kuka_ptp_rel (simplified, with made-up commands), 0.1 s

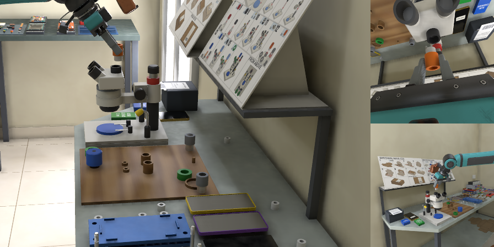R joints -30 -6 99 -31 64 57, 656 224 274, 58 -20 -79, 32 95 0, 29. Camera 51 -1216 637, 47 81 -35, 87 -49 4

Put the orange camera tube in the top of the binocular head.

PTP_REL {A1 -0.12, A2 0.10, A3 0.24, A4 -0.13, A5 -0.23, A6 0.32}
GRIP(19.2)
